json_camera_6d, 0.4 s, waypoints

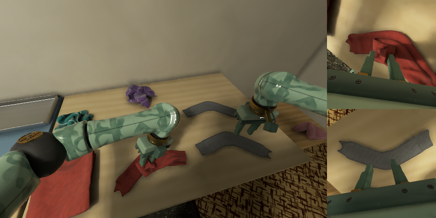R 303 85 532, -1 71 71, -100 4 -5, 42. L -59 185 508, -31 78 55, 77 -13 62, 30. Base. Head -15 45. Camera 1318, 0 -71 -71
{"right": {"position": [0.303, 0.085, 0.532], "rotation": [0.068, 0.705, -0.706, -0.998, 0.044, -0.052], "gripper": 0.042}, "left": {"position": [-0.059, 0.185, 0.508], "rotation": [-0.551, -0.617, 0.562, 0.775, -0.129, 0.619], "gripper": 0.030}, "base": [0.000, 0.000, 0.000], "head": [-0.260, 0.787]}

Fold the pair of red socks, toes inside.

{"right": {"position": [0.303, 0.086, 0.532], "rotation": [0.068, 0.705, -0.706, -0.998, 0.045, -0.052], "gripper": 0.042}, "left": {"position": [-0.098, 0.202, 0.486], "rotation": [-0.556, -0.594, 0.581, 0.827, -0.323, 0.460], "gripper": 0.030}, "base": [0.000, 0.000, 0.000], "head": [-0.251, 0.787]}
